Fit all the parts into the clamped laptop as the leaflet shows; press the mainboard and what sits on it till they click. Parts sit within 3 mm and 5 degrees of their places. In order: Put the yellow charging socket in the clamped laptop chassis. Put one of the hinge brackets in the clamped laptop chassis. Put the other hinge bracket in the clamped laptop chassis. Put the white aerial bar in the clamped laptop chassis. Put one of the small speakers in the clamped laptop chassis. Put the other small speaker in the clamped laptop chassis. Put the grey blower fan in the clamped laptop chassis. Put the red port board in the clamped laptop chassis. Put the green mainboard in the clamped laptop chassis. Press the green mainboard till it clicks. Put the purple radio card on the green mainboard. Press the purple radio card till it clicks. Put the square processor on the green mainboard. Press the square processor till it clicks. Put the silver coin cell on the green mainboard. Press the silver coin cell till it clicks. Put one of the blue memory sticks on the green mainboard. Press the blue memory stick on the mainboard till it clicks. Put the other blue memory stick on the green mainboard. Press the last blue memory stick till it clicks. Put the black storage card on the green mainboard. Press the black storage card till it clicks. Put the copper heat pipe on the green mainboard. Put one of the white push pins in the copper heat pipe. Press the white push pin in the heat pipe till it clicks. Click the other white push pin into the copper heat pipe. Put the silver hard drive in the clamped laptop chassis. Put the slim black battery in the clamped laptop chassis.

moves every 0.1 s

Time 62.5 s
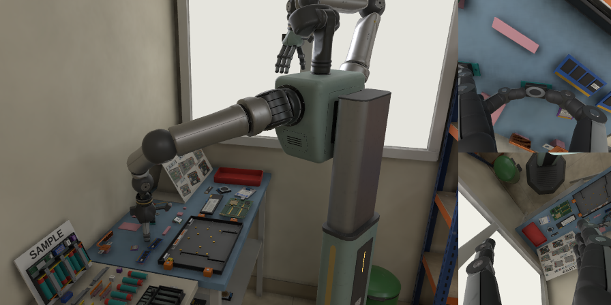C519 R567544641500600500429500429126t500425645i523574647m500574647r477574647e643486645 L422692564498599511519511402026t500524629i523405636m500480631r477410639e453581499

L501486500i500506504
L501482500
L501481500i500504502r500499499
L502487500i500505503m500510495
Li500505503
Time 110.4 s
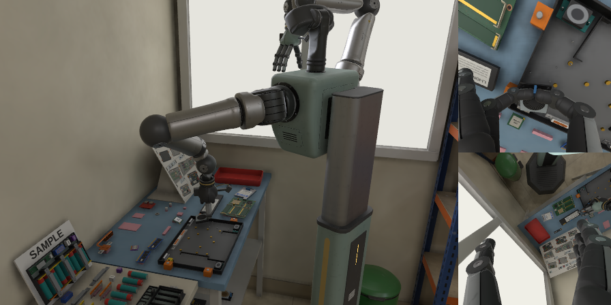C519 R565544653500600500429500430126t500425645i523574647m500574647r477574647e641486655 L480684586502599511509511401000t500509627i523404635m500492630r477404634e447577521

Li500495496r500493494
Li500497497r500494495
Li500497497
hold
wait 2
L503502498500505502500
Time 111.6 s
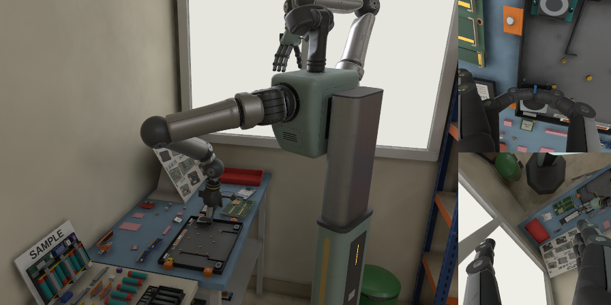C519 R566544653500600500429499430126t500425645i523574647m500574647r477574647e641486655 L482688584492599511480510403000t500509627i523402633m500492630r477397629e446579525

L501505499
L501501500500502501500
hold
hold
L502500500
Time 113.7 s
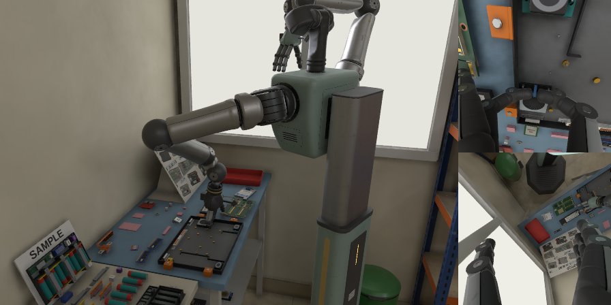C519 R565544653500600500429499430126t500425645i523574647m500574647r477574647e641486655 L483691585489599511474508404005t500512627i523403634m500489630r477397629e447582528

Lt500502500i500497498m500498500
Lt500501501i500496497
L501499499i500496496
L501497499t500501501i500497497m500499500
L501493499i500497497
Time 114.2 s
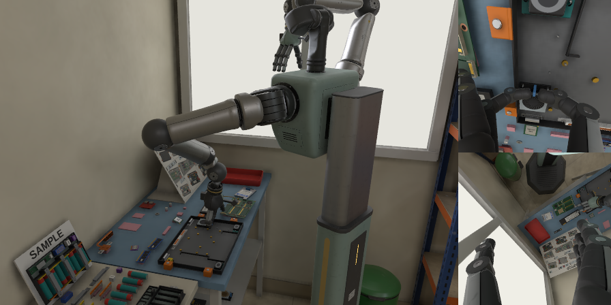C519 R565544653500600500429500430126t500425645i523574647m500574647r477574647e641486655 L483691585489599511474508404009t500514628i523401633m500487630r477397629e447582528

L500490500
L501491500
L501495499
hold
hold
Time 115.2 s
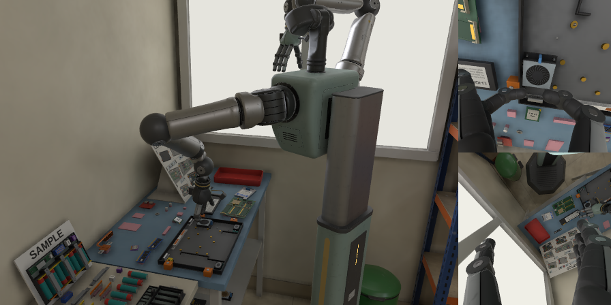C519 R566544653500600500429500430126t500425645i523574647m500574647r477574647e641486655 L470687589492599510477508403023t500521628i523401632m500480630r477397629e446576525

L455499515499496497500
L453498516499496497500t500501501
L453498517499497496500
L453498519499496496500
L455498522499496497500e497496525
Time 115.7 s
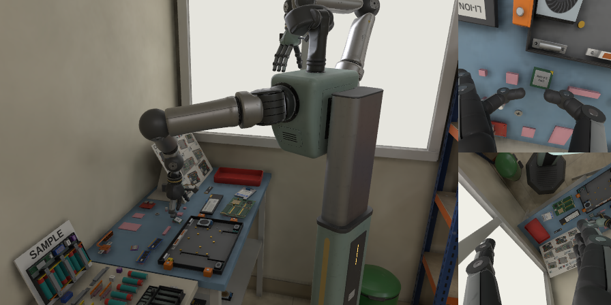C519 R565544653500600500429500430126t500425645i523574647m500574647r477574647e641486655 L444686598499600508484508402026t500523629i523401632m500479630r477397629e445574529

L460498529499497498500
L465498535
L469498538500499499500
L471498537
L473497535
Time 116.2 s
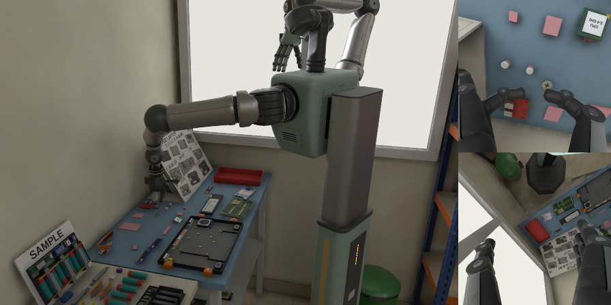C519 R565544653500600500429500430126t500425645i523574647m500574647r477574647e641486655 L425685617502600508487508401026t500523629i523401632m500479630r477397629e445575549

L476497531
L480498526
L483500521
L488502514
L493504509
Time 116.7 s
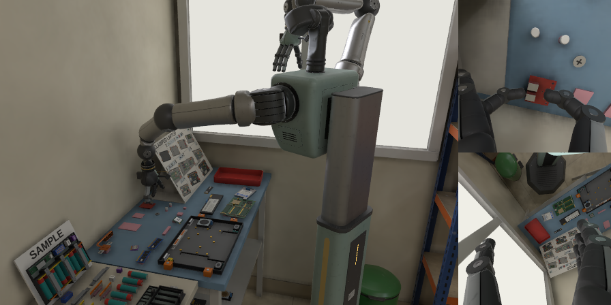C519 R566544653500600500429500430126t500425645i523574647m500574647r477574647e642486655 L415686628502600507487508401026t500523629i523401632m500479630r477397629e449578567

L497502504
L500500501
hold
hold
L501504499500500501500
L501509500
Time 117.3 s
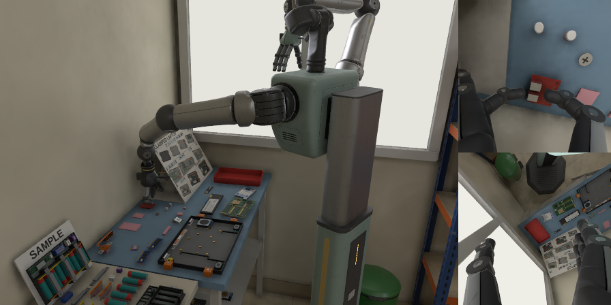C519 R566544653500600500429499430126t500425645i523574647m500574647r477574647e642486655 L414688629500600508487508401026t500523629i523401632m500479630r477397629e450579569

L501509500
L501505499
L501502499
hold
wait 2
Lt500496500m500503500
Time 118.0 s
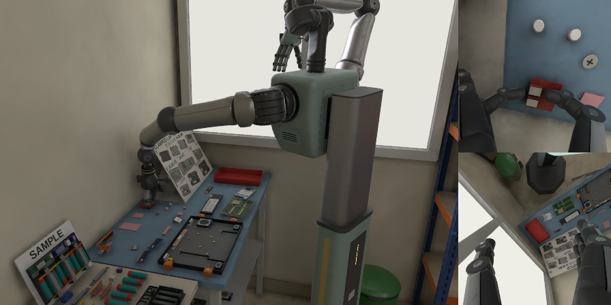C519 R566544653500600500429499430126t500425645i523574647m500574647r477574647e642486655 L414690629500600508487508401026t500523629i523401632m500479630r477397629e451581570

Lt500494500m500505500
hold
Lm500505500
Lt500497500m500505500
Lm500505500
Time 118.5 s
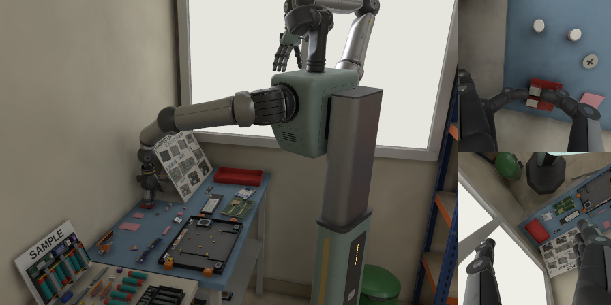C519 R566544653500600500429499430126t500425645i523574647m500574647r477574647e642486655 L414690629500600508487508401014t500517629i523401632m500485630r477397629e451581570

Lt500497499m500505500
Lt500501500m500501500
Lt500498498i500498498m500505497r500502502
Lt500495496i500501501m500509494r500506505
Lt500493495i500504503m500512492
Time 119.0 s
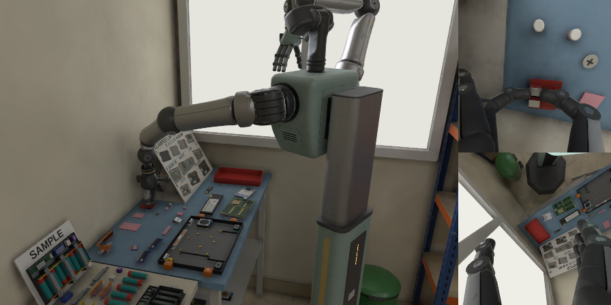C519 R566544653500600500429499430126t500425645i523574647m500574647r477574647e642486655 L414690629500600508487508401012t500517629i523402633m500487631r477399631e451581570

Lt500493496i500506504m500512493r500506505
L501498499t500492496i500506505m500513493r500506505
L501496499i500507504r500506505
L501494500i500507504r500507505e500494503
L501491500i500507504r500507504
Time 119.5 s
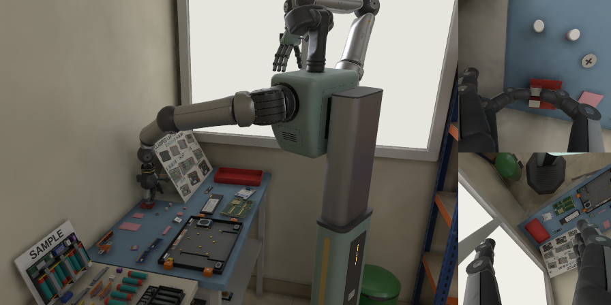C519 R565544653500600500429499430126t500425645i523574647m500574647r477574647e642486655 L414689629500600508487508401011t500517629i523412640m500488631r477408638e451580570

L502488499i500507504r500504503
L501485498i500507504r500505503
L501486499
Li500504502r500501501
Lr500501500
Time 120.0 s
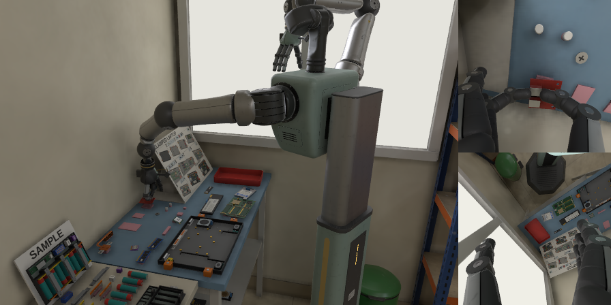C519 R566544653500600500429499430126t500425645i523574647m500574647r477574647e642486655 L414684629500600508487508401011t500517629i523420644m500488631r477415642e449576568

hold
Li500502500r500500499
L505498496r500503501
L512497489r500505502
L520497481501501500500
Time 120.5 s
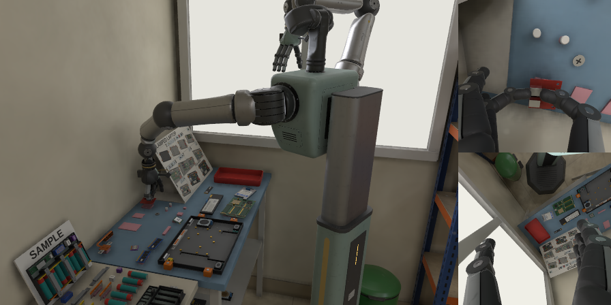C519 R565544653500600500429499430126t500425645i523574647m500574647r477574647e642486655 L416684628500600507487507401011t500517629i523423645m500488631r477418643e448575565

L528498474502502500500r500504502
L534499469502503500500
L538499465503503500500
L540500463503503499500e496496455
L542500462503504499500e499496456
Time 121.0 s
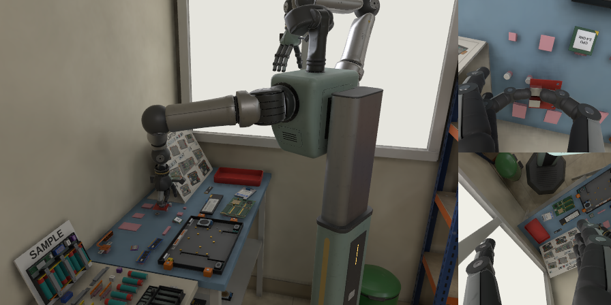C519 R565544653500600500429499430126t500425645i523574647m500574647r477574647e642486655 L434684611500599512482512402011t500517629i523423645m500488631r477422645e444573540

L542499463502504500500e501497460
L542500463502503500500e504501461
L542500463503503499500e506500461
L541500463503504499500
L541500463502504500500
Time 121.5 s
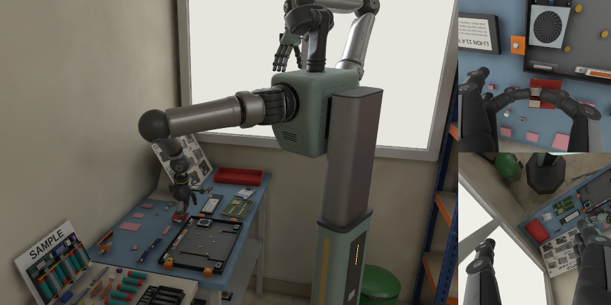C519 R565544653500600500429499430126t500425645i523574647m500574647r477574647e641486656 L457684592501599517475516404011t500517629i523423645m500488631r477422645e447572517

L541500463502503500500
L541500463
L541500463
L543500468
L545501476
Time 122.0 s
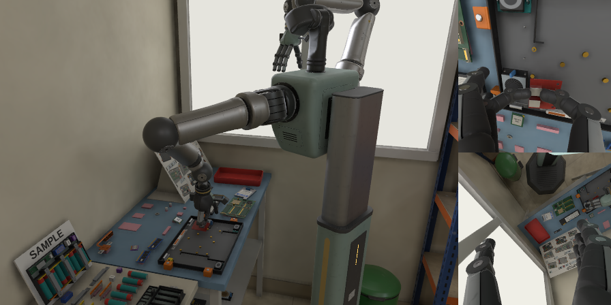C519 R565544653500600500429500430126t500425645i523574647m500574647r477574647e641486656 L479685573502598518473518405011t500517629i523423645m500488631r477422645e454573500

L542502494e496508510
L535503515e486514536
L527503528e483516550
L521503529e486514550
L516503523
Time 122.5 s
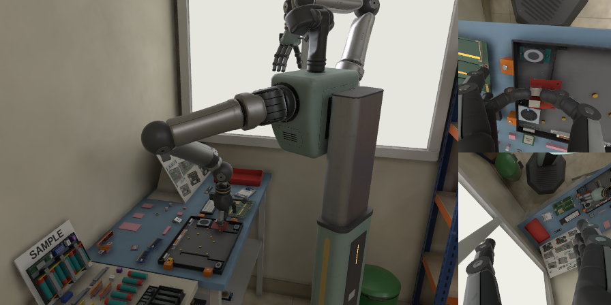C519 R565544653500600500429500430126t500425645i523574647m500574647r477574647e641486656 L496686580502598518473518405011t500517629i523423645m500488631r477422645e449580517

L512504514
L508504507
hold
hold
hold
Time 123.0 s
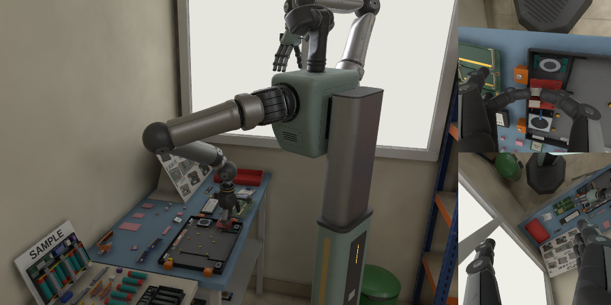C519 R566544653500600500429500430126t500425645i523574647m500574647r477574647e641486656 L500688584502598518473518405011t500517629i523423645m500488631r477422645e448583525

hold
hold
L501503500
L501506500
L501506499
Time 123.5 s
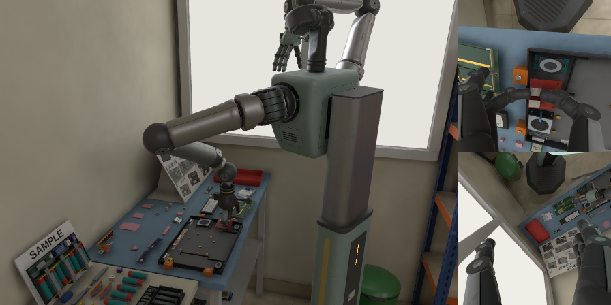C519 R566544653500600500429499430126t500425645i523574647m500574647r477574647e641486656 L500690584502598518473518405011t500517629i523423645m500488631r477422645e448584525

L501503499
L500502500
hold
hold
Lt500493497m500509495
Lt500498499m500503499
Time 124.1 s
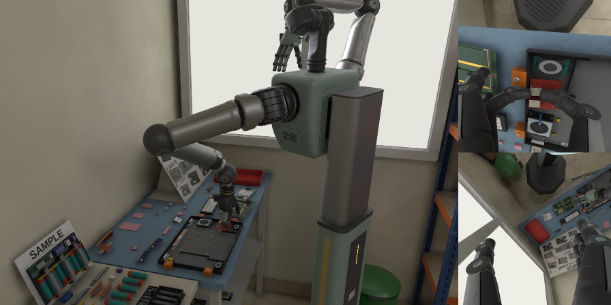C519 R566544653500600500429499430126t500425645i523574647m500574647r477574647e641486656 L500691584502598518473518405011t500517630i523423645m500488631r477422645e448585525

Lt500501500m500499500
hold
Lt500502500
L502499499t500503500i500492496m500496500r500492496
Lt500505500i500487493m500493500r500485491
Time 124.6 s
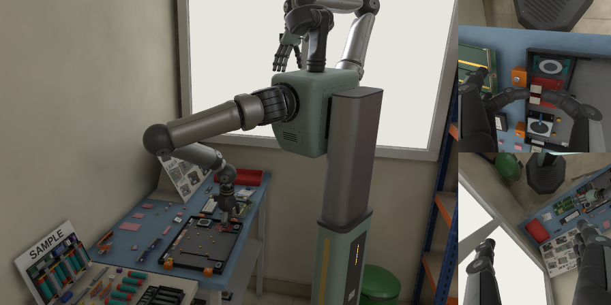C519 R565544653500600500429499430126t500425645i523574647m500574647r477574647e641486656 L499691584502598518473518405014t500518629i523421644m500486631r477421644e448585525

Lt500503500i500482490r500481488
Li500487492r500484490
Li500490493m500497500r500490492
Li500492494r500494496
L501497500
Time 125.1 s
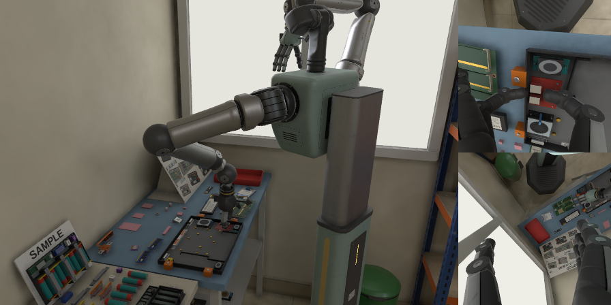C519 R565544653500600500429500430126t500425645i523574647m500574647r477574647e641486656 L499691584502598518473518405024t500522629i523399631m500480630r477399630e448585525

L501495500
L501492500i500499499r500499499
L500490500m500501500
L500493499
hold
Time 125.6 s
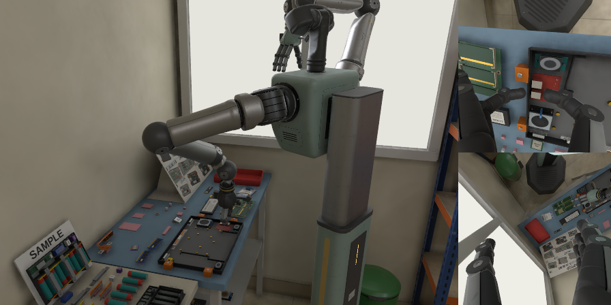C519 R566544653500600500429499430126t500425645i523574647m500574647r477574647e641486656 L499687584502598518473518405024t500522629i523399631m500480630r477397629e448583524

Li500498498
L501499500
hold
L501499501500501500500t500502499m500498500
L503497508499506501500t500505499m500495500
L506494516499512502500t500509500m500491500
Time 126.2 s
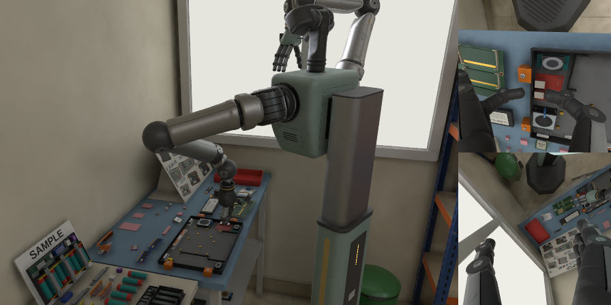C519 R565544652500600500429500430126t500425645i523574647m500574647r477574647e641486656 L500686586502598517467517407029t500524629i523399631m500477631r477397629e447583527

L508494522498523504500t500511501m500489501e496498545
L509495525497533506500t500512505m500489505e497496554
L509496526497537506500t500512510m500489510e501495554
L509496525497537505500t500510512m500489513
L509496525496538505500t500510511m500489510
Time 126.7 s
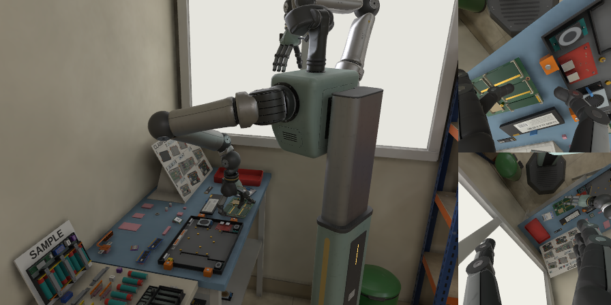C519 R566544653500600500429499430126t500425645i523574647m500574647r477574647e641486655 L504684600502599511418507444065t500541640i523399631m500458643r477397629e447581552

L508496525496538505500t500511507m500490506
L509496525497538504500t500511503m500490502e511491543
L509496525497538503500t500511501m500490501e512489540
L509496525496537502500t500512500m500489500
L508497524496535502500t500512500m500489500
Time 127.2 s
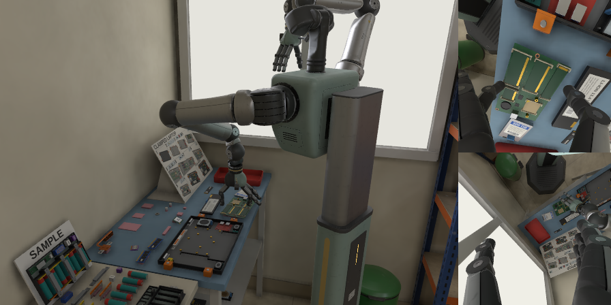C519 R566544653500600500429500430126t500425645i523574647m500574647r477574647e641486655 L508682614500600502401500511098t500559645i523399631m500442647r477397629e452577575

L507500519497526501500t500512500m500489500
L505502513498515500500t500510500m500491500
L503502506500507500500
hold
hold
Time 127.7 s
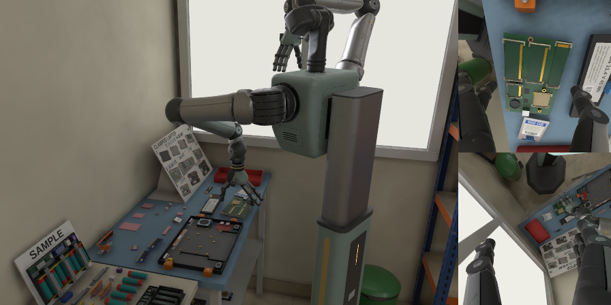C519 R566544653500600500429499430126t500425645i523574647m500574647r477574647e641486655 L510683619500600500405500531120t500570645i523399631m500431647r477397629e456576583

hold
L500499499500500500500
hold
L502501501500502500500
L505505502500504500500
L506511502500505500500
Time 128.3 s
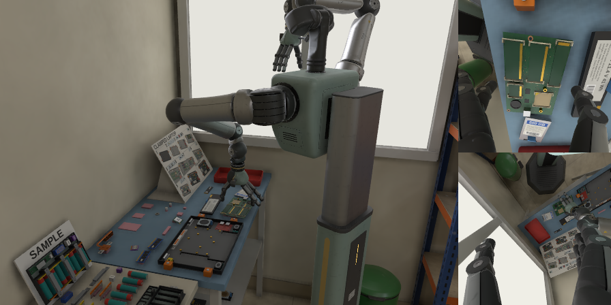C519 R566544653500600500429499430126t500425645i523574647m500574647r477574647e641486655 L511684619500600500406500534121t500570645i523399631m500431647r477397629e457577584

L503517501
L501516500
L500510499
L500504499
hold
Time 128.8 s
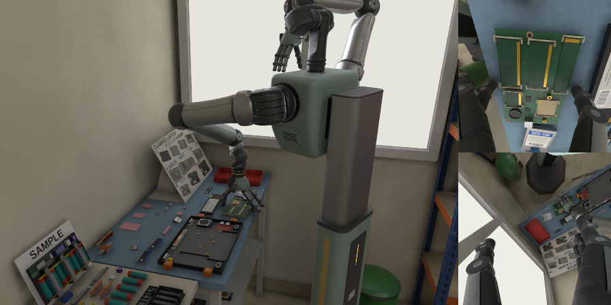C519 R566544653500600500429499430126t500425645i523574647m500574647r477574647e641486655 L511691620500600500407500536121t500570645i523399631m500431647r477397629e458581585

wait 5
L500499498
hold
hold
hold
Lt500496500i500498498m500503500
Lt500495500m500505500
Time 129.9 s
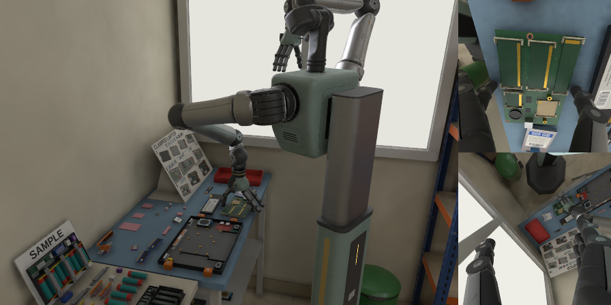C519 R566544653500600500429499430126t500425645i523574647m500574647r477574647e641486655 L511691620500600500407500536117t500568645i523399631m500433647r477397629e458581585

Lm500505500
Lt500497500i500498498m500505500
Lm500505500
Lt500498500m500505500
Lt500497500m500499500
Lt500494501i500498499m500510501r500502502
Lt500486502i500501501m500524501r500505504
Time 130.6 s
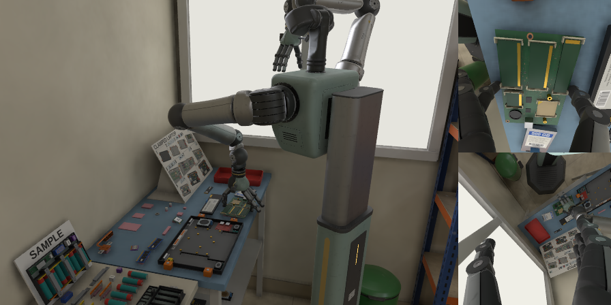C519 R566544653500600500429499430126t500425645i523574647m500574647r477574647e641486655 L511691620500600500407500536106t500564645i523400631m500440647r477398630e458581585

Lt500480503i500505504m500535500r500506505
L500499500t500479502i500506505r500506505
L500497500t500476502i500506505m500534499r500506505
L500495499t500476501i500506505r500507505
L500492499i500506504r500507505e500492502
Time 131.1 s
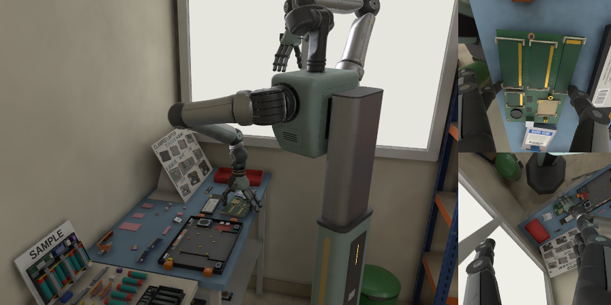C519 R566544653500600500429499430126t500425645i523574647m500574647r477574647e641486655 L511689620500600500407500536103t500563645i523408638m500442647r477408637e458581585

L500488499r500507504
L500485499i500504502r500507504
L501487499i500505503r500507504
Li500505503r500507504
Li500505503r500506503
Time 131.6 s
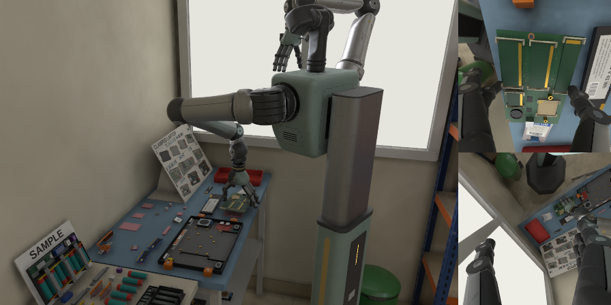C519 R566544653500600500429499430126t500425645i523574647m500574647r477574647e641486656 L511684620500600500407500536103t500563645i523415642m500442647r477418644e457576585

hold
L500499499
L498498495t500478502r500502501
L493497487
L488497478500499500500
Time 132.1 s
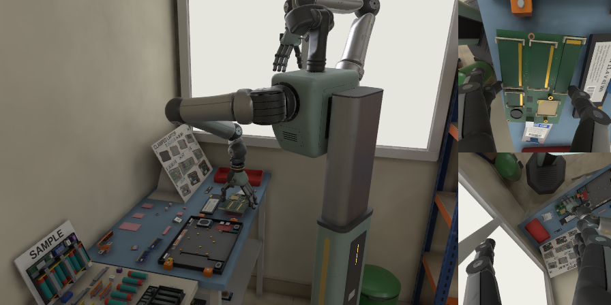C519 R566544653500600500429499430126t500425645i523574647m500574647r477574647e641486656 L509684616500600500407500536103t500563645i523417643m500442647r477422645e456576583

L483499470
L479500464500498500500
L475500458
L474500456500498500500e483494450
L475500456500498500500
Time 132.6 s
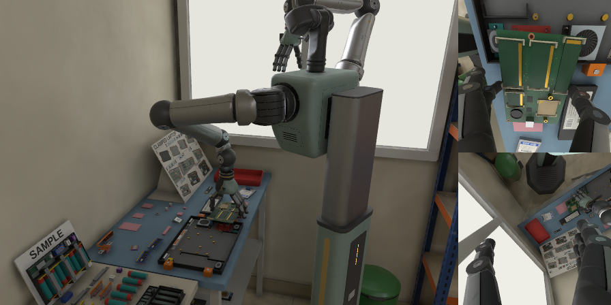C519 R566544653500600500429499430126t500425645i523574647m500574647r477574647e642486655 L497684595500600500406500533103t500563645i523417643m500442647r477422645e447574561

L474500456500498501500e488502433
L474500455500498501500e494505426
L474500455500498500500e501502423
L474500455500498500500
L475500458500498501500
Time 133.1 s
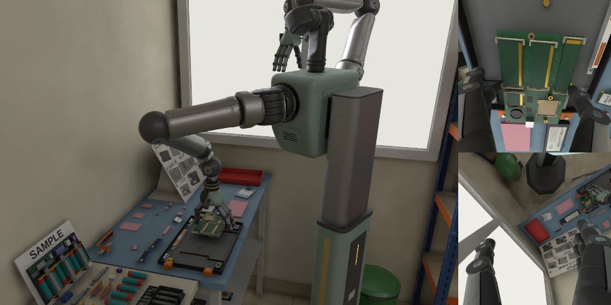C519 R565544653500600500429499430126t500425645i523574647m500574647r477574647e641486656 L484684573500600501405500530103t500563645i523417643m500442647r477422645e446574522

L478500462501498501500
L482501468e519497448
L484502472500499500500
L488505480
L494509489500499501500
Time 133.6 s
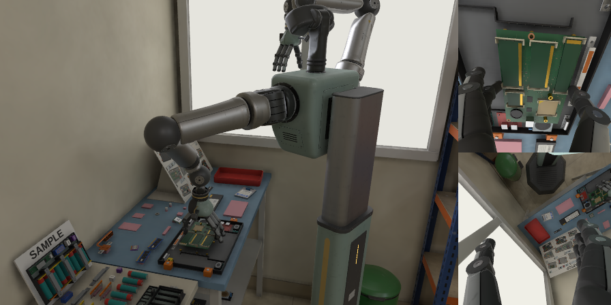C519 R565544652500600500429500430126t500425645i523574647m500574647r477574647e641486655 L474687556499600501404499528103t500563645i523417643m500442647r477422645e455572497

L499509495
hold
hold
hold
hold
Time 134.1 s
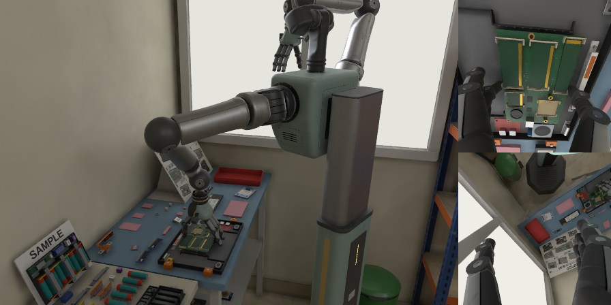C519 R565544653500600500429500430126t500425645i523574647m500574647r477574647e641486655 L474689555499600501404499527103t500563645i523417643m500442647r477422645e456572497

hold
hold
L502499502
hold
hold
